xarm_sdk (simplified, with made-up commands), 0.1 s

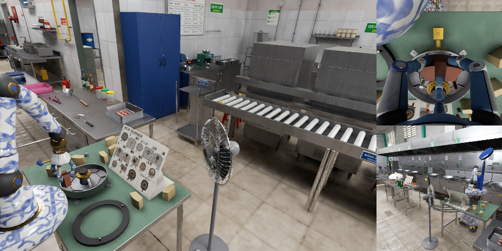R 231 225 124, -12 -2 -99, 28 96 -6, 43, tips 0 -28 146, 24 15 146, -29 17 147. Base. Camera 275 -875 880, 50 74 -44, 84 -55 3
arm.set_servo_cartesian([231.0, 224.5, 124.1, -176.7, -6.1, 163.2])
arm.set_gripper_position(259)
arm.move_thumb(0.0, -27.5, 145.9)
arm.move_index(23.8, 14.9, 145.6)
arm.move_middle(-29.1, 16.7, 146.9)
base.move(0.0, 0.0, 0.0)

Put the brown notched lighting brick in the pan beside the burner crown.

arm.set_servo_cartesian([230.0, 221.9, 122.9, -177.6, -5.7, 164.3])
arm.set_gripper_position(169)
arm.move_thumb(-1.0, -21.6, 143.9)
arm.move_index(17.6, 15.6, 144.2)
arm.move_middle(-15.2, 7.3, 141.1)
base.move(0.0, -0.1, 0.0)
